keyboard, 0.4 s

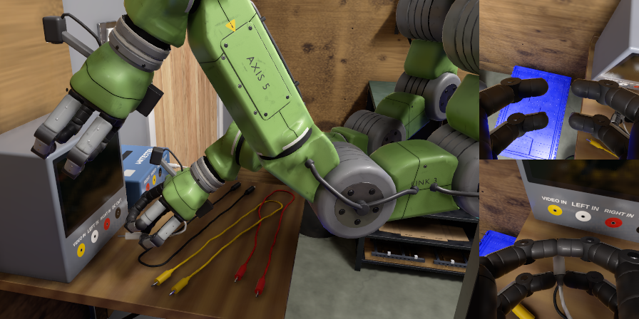R -179 393 628, -78 62 -7, -9 1 100, 0, tips 18 -6 130, 18 4 130, -18 11 132, -18 -11 131. L -201 188 461, -60 80 4, 6 -1 100, 19, tips 18 18 131, 18 -18 131, -18 -18 131, -18 18 131. Base. Camera 1324, 0 38 92, 100 -1 0

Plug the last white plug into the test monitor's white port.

R> a27 f16 w17 e15
